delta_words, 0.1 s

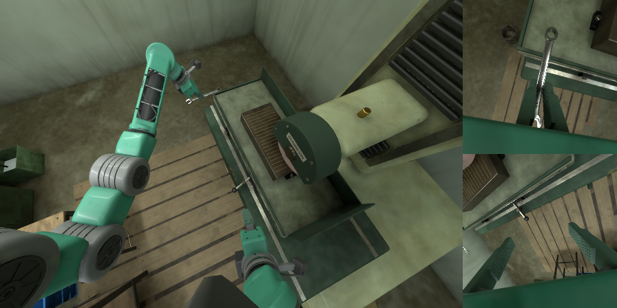R 52 478 -49, -2 94 34, 21 34 -92, 104. L -136 574 510, 39 91 17, 42 -1 -91, 13. Base. Camera 1626, 0 93 36, 100 0 0

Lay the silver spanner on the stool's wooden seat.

R right 0 tipaway 0 L left 71 down 6 away 14 tipaway 1 ccw 12 close 13
